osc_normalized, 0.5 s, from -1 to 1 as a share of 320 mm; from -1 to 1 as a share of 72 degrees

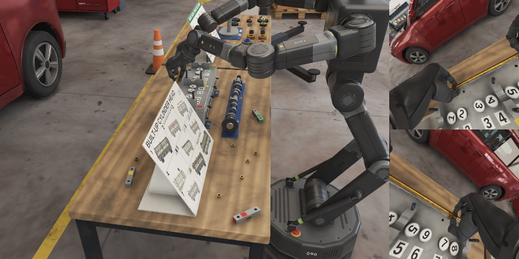R 676 -114 178, -1 0 -100, 100 0 -1, 3, tips 18 34 107, 19 58 109, 7 45 63, -10 42 56, -22 42 51. L 671 83 192, -1 -14 -99, -100 -3 2, 0, tips 16 -37 124, 16 -59 125, 7 -45 62, -10 -43 56, -22 -42 51. Base. Camera 329 1465 860, 16 -82 -55, -98 -18 -1

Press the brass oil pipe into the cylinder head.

[0.003, 0.000, -0.096, 0.000, 0.000, 0.000, 1.00, 0.000, 0.000, 0.000, 0.000, 0.000, 0.000, 0.000, 0.000, 0.000, 0.000, 0.000, 0.000, 0.000, 0.000, 0.000, 0.004, 0.001, -0.097, 0.000, 0.000, 0.000, 1.00, 0.000, 0.000, 0.000, 0.000, 0.000, 0.000, 0.000, 0.000, 0.000, 0.000, 0.000, 0.000, 0.000, 0.000, 0.000, 0.000, 0.000, 0.000]
